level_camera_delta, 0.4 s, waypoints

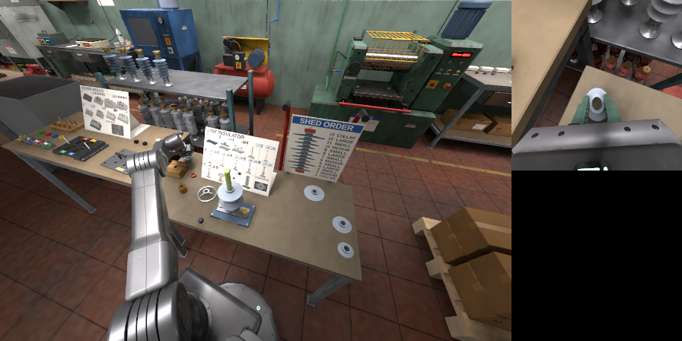R -453 725 874, -8 84 54, 99 0 15, 26. Base. Head -62 45. Camera 764, 0 71 71, 100 0 0

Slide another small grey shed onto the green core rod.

R558388428503520500492 B500500500
